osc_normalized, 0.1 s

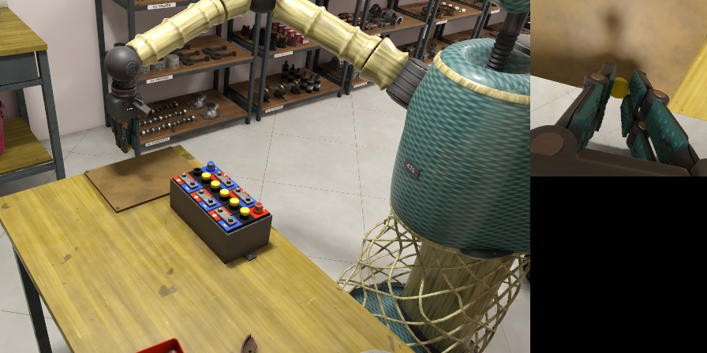R 849 -407 93, 0 0 -100, 95 30 0, 18. Base. Camera 999 797 835, -36 -74 -57, -92 37 11

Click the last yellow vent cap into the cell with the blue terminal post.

[-0.065, 0.085, 0.081, 0.000, 0.000, 0.000, 1.00, 0.000, 0.000, 0.000]
